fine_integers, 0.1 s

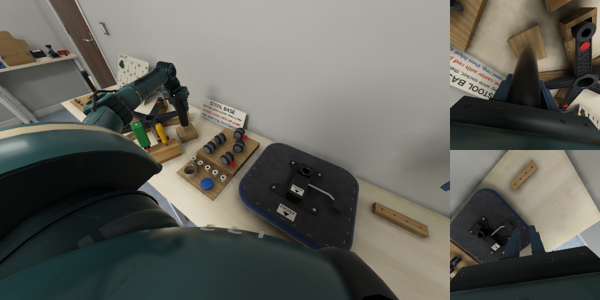R 503 -244 313, 10 -5 -99, -47 -88 -1, 20. L 521 650 184, 26 15 -95, -49 87 0, 48. Base. Head 37 46. Camera 94 48 589, 56 42 -72, 60 -80 0
50340,-24358,31252,30219,-7559,1707,1957,52082,64982,18391,-7257,27451,1191,4793,0,0,0,6429,7977

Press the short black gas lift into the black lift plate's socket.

50337,-24356,31255,30220,-7557,1708,1957,52079,64983,19591,-7260,27429,1174,3573,24,15,0,6426,7977
